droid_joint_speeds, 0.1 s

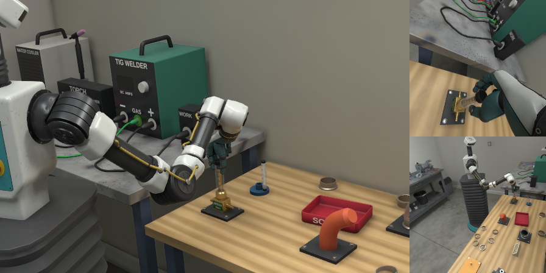R joints 32 25 86 50 -92 -40, 547 -321 157, -1 -1 -100, 70 71 -1, 29, tips 15 24 125, 24 68 125, 6 69 125, -10 41 63, -22 40 57. Torso joints 453. Base. Camera -1141 -976 916, 87 36 -34, 35 -93 -8

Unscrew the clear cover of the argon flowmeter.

[-0.36, -0.43, 0.53, -1.59, 0.30, 1.86, 0.70, 0.000, 0.000, 0.000, 0.000, 0.000, 0.000, 0.000, 0.000, 0.000, 0.000, 0.000, 0.000, 0.000, 0.000, 0.000, 0.000, 0.000, 0.000, 0.00]
